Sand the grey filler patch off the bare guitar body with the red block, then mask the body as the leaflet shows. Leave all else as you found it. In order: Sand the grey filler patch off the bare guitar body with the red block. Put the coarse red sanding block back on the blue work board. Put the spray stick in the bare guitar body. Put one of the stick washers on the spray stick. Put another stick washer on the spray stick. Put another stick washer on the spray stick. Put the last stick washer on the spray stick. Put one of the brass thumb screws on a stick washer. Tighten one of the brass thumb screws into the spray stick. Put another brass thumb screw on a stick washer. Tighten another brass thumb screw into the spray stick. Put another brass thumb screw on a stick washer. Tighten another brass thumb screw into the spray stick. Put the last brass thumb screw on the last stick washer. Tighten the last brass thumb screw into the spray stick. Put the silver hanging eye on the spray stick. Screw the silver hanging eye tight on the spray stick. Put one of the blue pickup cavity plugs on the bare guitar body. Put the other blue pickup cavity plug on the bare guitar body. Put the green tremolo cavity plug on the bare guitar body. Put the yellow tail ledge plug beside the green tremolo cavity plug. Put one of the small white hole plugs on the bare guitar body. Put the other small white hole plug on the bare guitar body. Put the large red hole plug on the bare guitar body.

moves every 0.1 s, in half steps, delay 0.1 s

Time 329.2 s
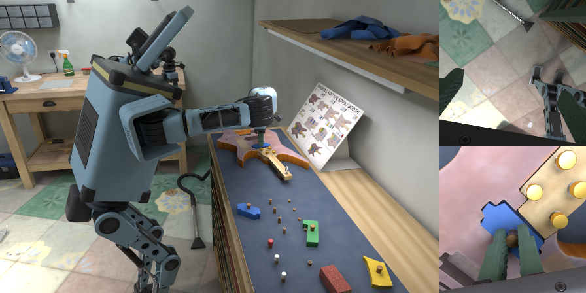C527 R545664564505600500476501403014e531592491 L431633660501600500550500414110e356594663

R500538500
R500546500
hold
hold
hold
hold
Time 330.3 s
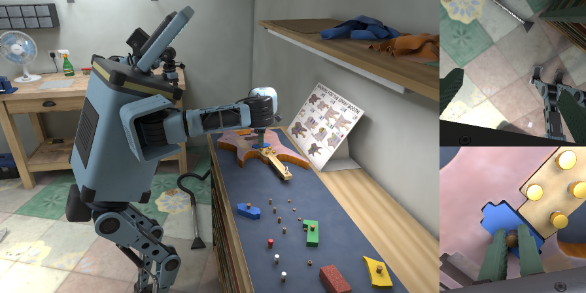C527 R545664564504600499476500403013e531593491 L431633661501600500551500414110e356595663

hold
hold
hold
R500500500
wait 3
R500500500500500500510
hold
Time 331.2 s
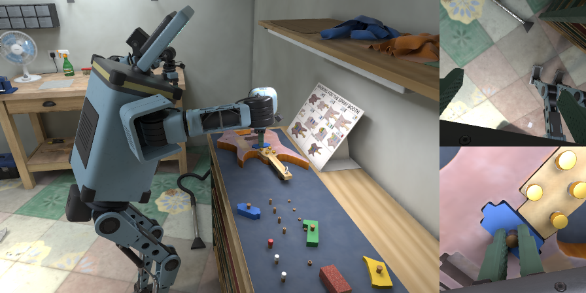C527 R545664564504600500476501403014e531593490 L431633661501600500550500414110e356594663

hold
hold
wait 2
R500478498500500500506
R498456492
R491454460
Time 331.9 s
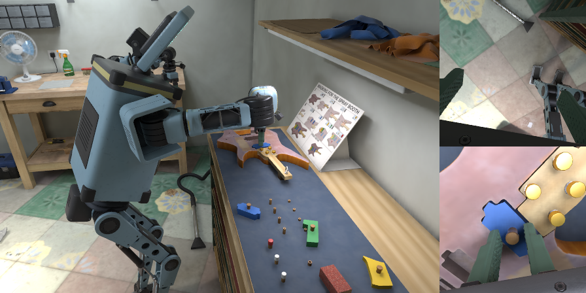C527 R545660564505600500476501403029e531592490 L431633661501600500550500414110e356595663

R483470422
R479484402
R479494398500502502500e497490402
R477500398e489490398
R477500398
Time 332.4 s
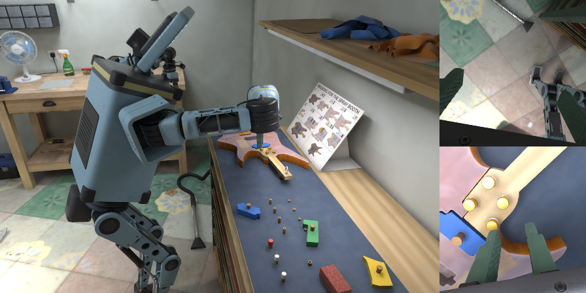C527 R540655541504600500475501403029e532588470 L431633660501600500550500414110e356595663

R479498400
R478506396498502502500
R477500398498502502500
R477500398
R477500398
